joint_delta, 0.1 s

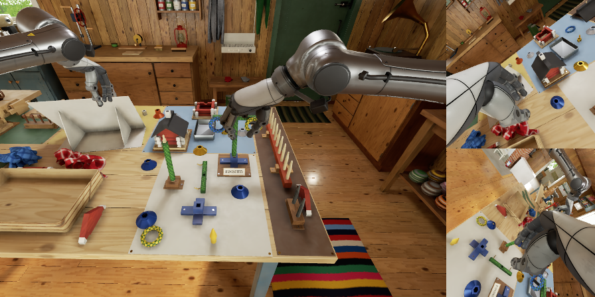R joints 89 64 -66 124 101 -48 -16, 569 -47 363, 27 10 -96, -4 99 10, 27, tips 15 29 134, 25 72 136, 7 72 135, -11 44 71. L joints 90 71 -79 83 86 -65 36, 768 398 362, -8 0 -100, -100 -1 8, 26, tips 15 -29 134, 26 -72 135, 7 -72 135, -11 -44 71. Torso joints 714. Base. Head 0 38. Camera 142 0 645, 79 0 -62, 0 -100 0

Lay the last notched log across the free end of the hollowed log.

R500500500500500500499501t500500500m500499500r500500500 L500500500500500500500500t500500500i500500500m500500500r500500499 B502562499 E500500
